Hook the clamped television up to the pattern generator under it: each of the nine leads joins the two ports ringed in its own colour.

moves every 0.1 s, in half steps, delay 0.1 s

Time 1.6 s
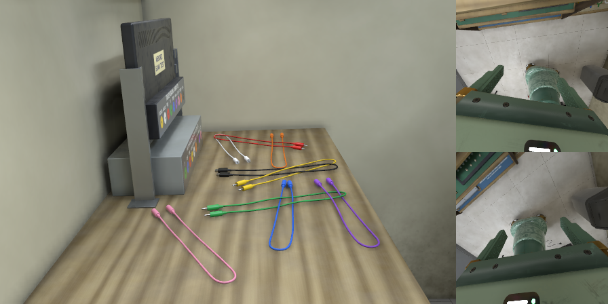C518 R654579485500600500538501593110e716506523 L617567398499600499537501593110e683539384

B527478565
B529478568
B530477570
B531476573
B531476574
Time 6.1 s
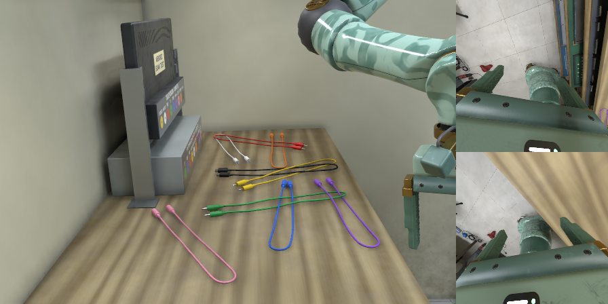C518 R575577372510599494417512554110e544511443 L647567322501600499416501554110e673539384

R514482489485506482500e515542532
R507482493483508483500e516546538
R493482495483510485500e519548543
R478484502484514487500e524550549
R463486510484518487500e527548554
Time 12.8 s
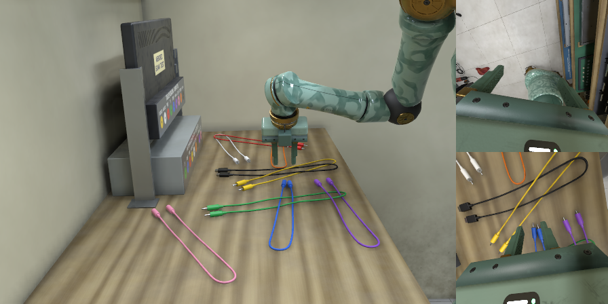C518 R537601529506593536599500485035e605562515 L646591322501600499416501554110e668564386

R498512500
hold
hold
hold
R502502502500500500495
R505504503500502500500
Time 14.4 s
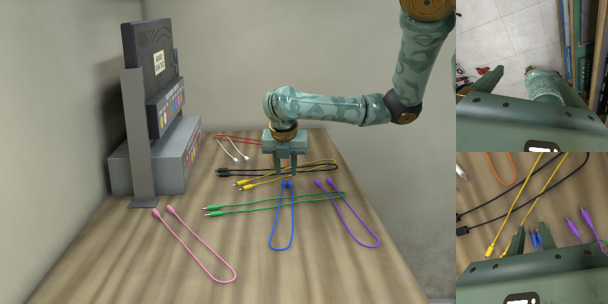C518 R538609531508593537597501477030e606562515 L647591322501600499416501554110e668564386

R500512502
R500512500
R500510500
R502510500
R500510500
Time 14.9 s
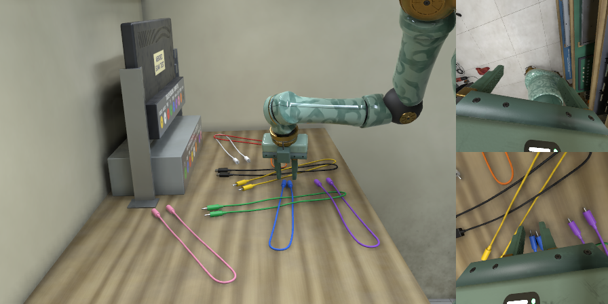C518 R539612531509593537597501476030e606562516 L647591322501600499416501554110e668564386

R500512500
R500512500
R500512500
R500500500
hold
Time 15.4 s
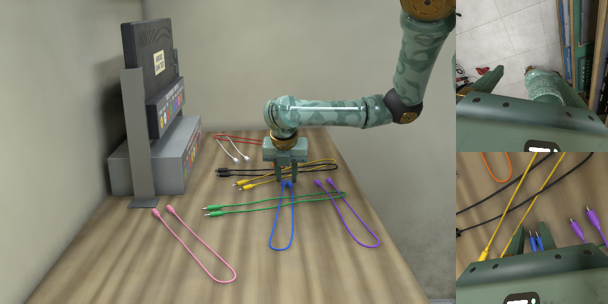C518 R538614531508592537597501476030e606562516 L647591322500600499416501554110e668564386

hold
hold
hold
hold
R500500490
R497500480498500498500
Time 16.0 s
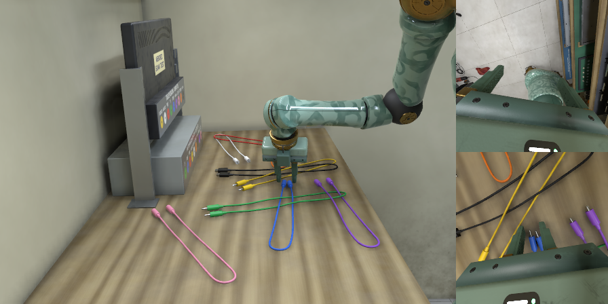C518 R538614531509593537597501476030e606563515 L647591322501600499416501554110e668564386

R493500473
R493500473
R493500473
R494500475e494514475
R495500483e495514472
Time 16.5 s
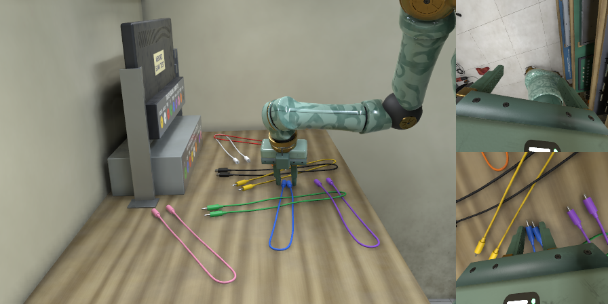C518 R537614525509593536597500476030e604565511 L647591322501600499416501554110e668564386

R499500492500498500470e498512478
R498500498
R496502501500500500500
hold
hold
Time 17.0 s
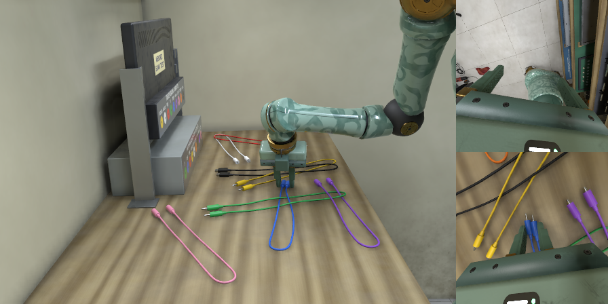C518 R536614523509593536597500476023e603567507 L647591322500600499416501554110e668564386

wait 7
R500500500
hold
hold
hold
R500500500500500500511
hold
hold
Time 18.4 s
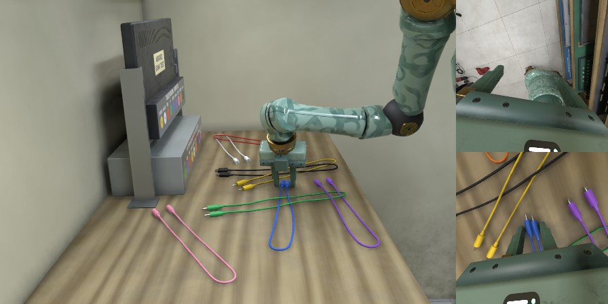C518 R536614523509593536597500476034e603567507 L647591322501600499416501554110e668564386

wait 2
R500494500
R498484498
R497468496e493514469
R497454492e487522443
R496448490e480526428
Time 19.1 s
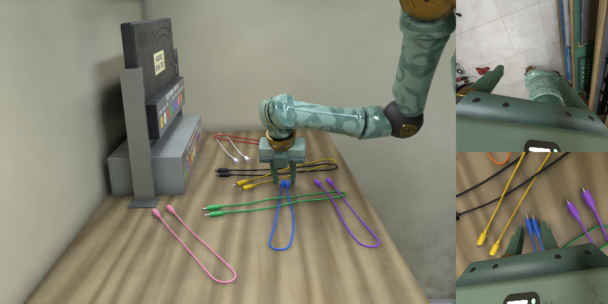C518 R536610522509593536597500476034e602569504 L647591322501600499416501554110e668564386

R499452492e474522427
R499470496e481516446
R502488498e489508471
Re496502490
hold
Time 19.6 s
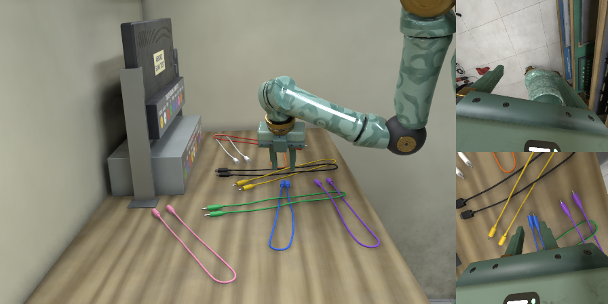C518 R535601520509593536597500476034e598573490 L647591322501600499416501554110e668564386

hold
hold
R491510481500500500485e495504485
R484520464e493506473
R483534460500498500500e498504476
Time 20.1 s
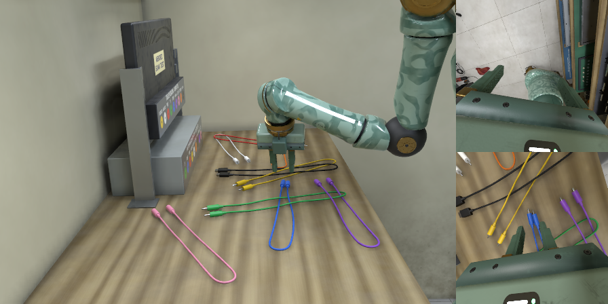C518 R534603518509593536597499476019e597573488 L647591322501600499416501554110e668564386

R487542468500498502500e504502489
R493544483
R499540494
R500526500
R500514500
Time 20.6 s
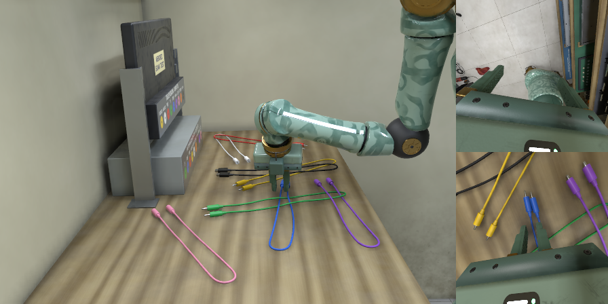C518 R532613512508593537597500477019e598574487 L647591322501600499416501554110e668564386

R500508500500500500500
hold
R500508500498500500481
hold
hold
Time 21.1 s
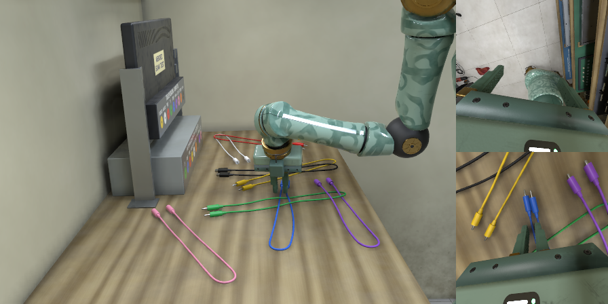C518 R532613512509593537597499477003e598574487 L647591322500600499416501554110e668564386

hold
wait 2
R488496498
R477486496500500502500
R467486495
R462490492
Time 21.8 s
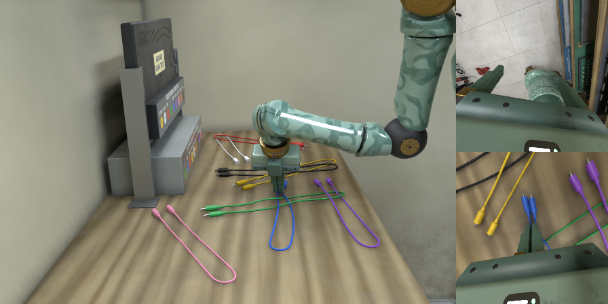C518 R529612512508593537597500477003e594574486 L646591322501600499416501554110e668564386

R466500493
R477508496500500502516
R488508498
hold
R500500500
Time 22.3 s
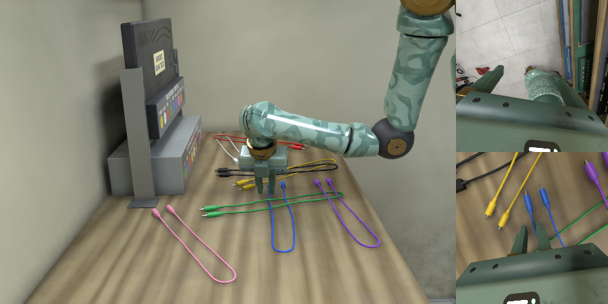C518 R523613510508593537597501477019e590573486 L646591322501600499416501554110e668564386

R502498500
R500488500e498500500
R500474500
R500462502
R502456500e482502454
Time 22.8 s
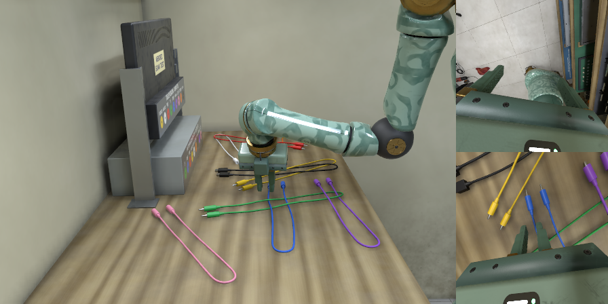C518 R523610510508593537597501477019e589573485 L647591322501600499416501554110e668564386

R502462500e482500452
R502474500e484500464
R500488502
R500496502
hold
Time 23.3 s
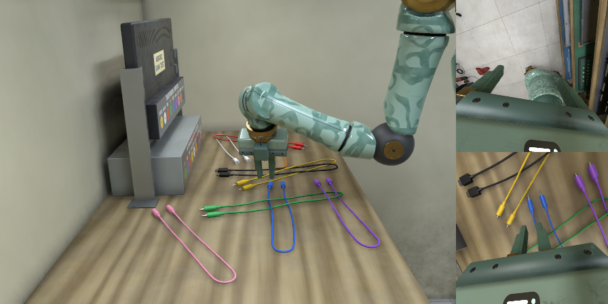C518 R523602510508593536597501477019e586574476 L647591322501600499416501554110e668564386

hold
R504478512e487498480
R509462527e476496467
R518470550500500498500e484496488
R523496567
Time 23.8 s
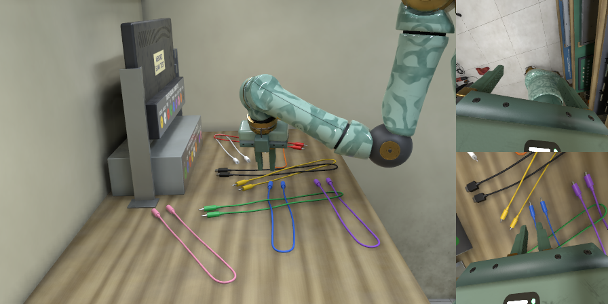C518 R525597516508593536597500477019e583573473 L646591322501600499416501554110e668564386

R517524552
R508544523
R505534505
R502514500
hold
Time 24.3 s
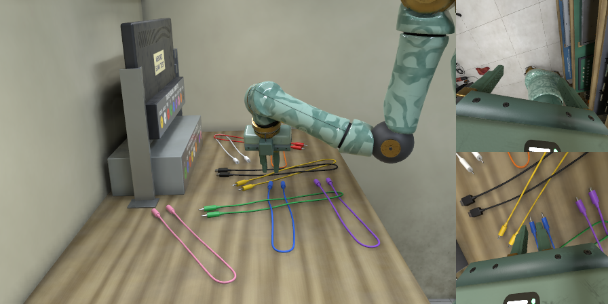C518 R527604523509593537597500477019e588574480 L647591322501600499416501554110e668564386

hold
hold
R498510498500500500503
R497522494500498500500
R497530494
R499534496500498500500
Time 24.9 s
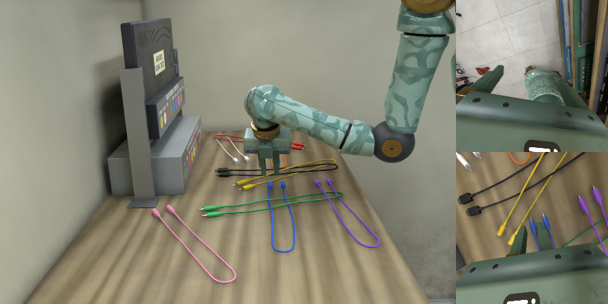C518 R527606522508593537597500478022e588574481 L647591322501600499416501554110e668564386

R500532498e516498522
R500528500
R500518500
R500508500
hold
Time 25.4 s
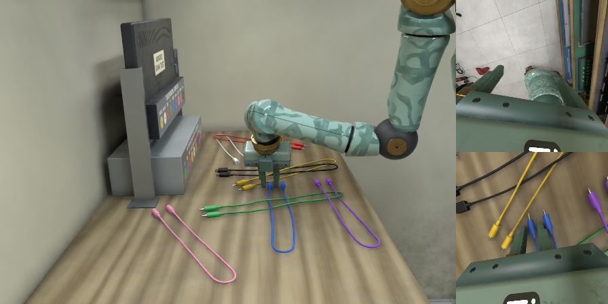C518 R527614522508593537598500478022e591574485 L647591322501600499416501554110e668564386

R500502500
R500500500498498500478
hold
R500500500500500500500
hold
